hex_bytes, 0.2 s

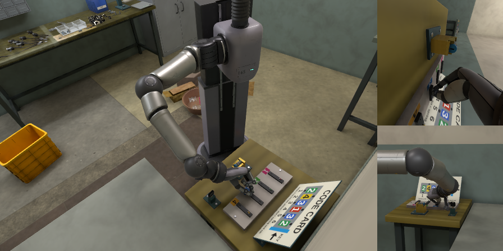R 121 665 357, 50 67 -54, 80 -12 59, 0, tips 12 34 104, 14 44 105, 5 37 57, -8 35 51. Base. Camera 695, -8 70 71, 99 11 0

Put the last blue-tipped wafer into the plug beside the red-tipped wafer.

7D87F4783800820805FFF800800800800800800800800800800800800800800800
